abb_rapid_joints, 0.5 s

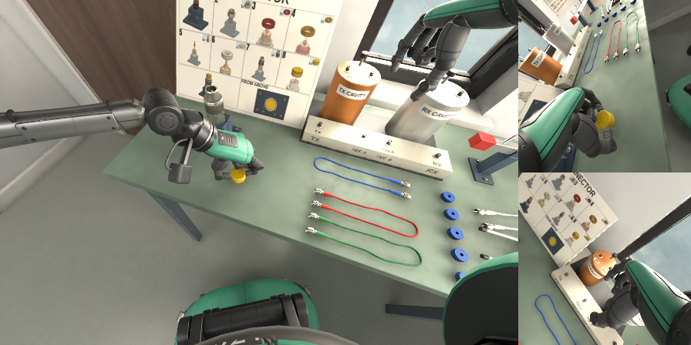R joints 158 94 -119 130 79 -83 42, 456 -336 228, 1 1 -100, 100 -9 1, 45, tips 15 6 124, 15 87 125, 6 44 74, -10 40 66, -22 39 59. L joints 97 39 -98 112 93 -46 -20, 426 -26 17, 0 0 -100, -2 100 0, 17, tips 18 -23 107, 17 -68 108, 6 -44 69, -10 -40 61, -21 -40 55. Torso joints 155. Base. Camera 182 -15 419, 52 -13 -84, -17 -98 4
T_ROB_R: MoveAbsJ [158.4,93.6,-119.4,129.6,79.0,-82.7,41.6], vmax, fine, tool0;
T_ROB_R: g_MoveTo 44.7;
T_ROB_R: Set_thumb [14.8,6.0,124.0];
T_ROB_R: Set_index [15.0,87.3,125.3];
T_ROB_R: Set_middle [6.5,44.0,73.7];
T_ROB_R: Set_ring [-9.8,40.2,65.9];
T_ROB_R: Set_little [-21.6,38.7,59.2];
T_ROB_L: MoveAbsJ [97.1,38.9,-97.5,111.9,92.9,-45.8,-20.3], vmax, fine, tool0;
T_ROB_L: g_MoveTo 17.4;
T_ROB_L: Set_thumb [17.6,-23.5,106.7];
T_ROB_L: Set_index [17.0,-68.1,108.0];
T_ROB_L: Set_middle [6.2,-43.6,68.6];
T_ROB_L: Set_ring [-9.5,-40.3,60.7];
T_ROB_L: Set_little [-20.5,-39.6,54.7];
Set_torso [154.6];
Set_base [0.0,0.0,0.0];

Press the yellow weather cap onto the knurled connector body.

T_ROB_R: MoveAbsJ [158.2,93.7,-119.5,129.7,78.9,-82.6,41.6], vmax, fine, tool0;
T_ROB_R: g_MoveTo 44.5;
T_ROB_R: Set_thumb [15.1,6.3,123.8];
T_ROB_R: Set_index [15.4,87.7,125.4];
T_ROB_R: Set_middle [6.5,43.1,73.2];
T_ROB_R: Set_ring [-9.8,40.2,66.1];
T_ROB_R: Set_little [-21.0,38.8,58.6];
T_ROB_L: MoveAbsJ [100.2,39.4,-96.1,113.0,96.3,-48.2,-20.3], vmax, fine, tool0;
T_ROB_L: g_MoveTo 2.4;
T_ROB_L: Set_thumb [17.4,-31.9,104.0];
T_ROB_L: Set_index [18.3,-58.2,104.1];
T_ROB_L: Set_middle [6.2,-43.7,63.7];
T_ROB_L: Set_ring [-10.4,-42.0,55.8];
T_ROB_L: Set_little [-21.0,-40.4,51.3];
Set_torso [155.5];
Set_base [0.2,-0.1,0.0];
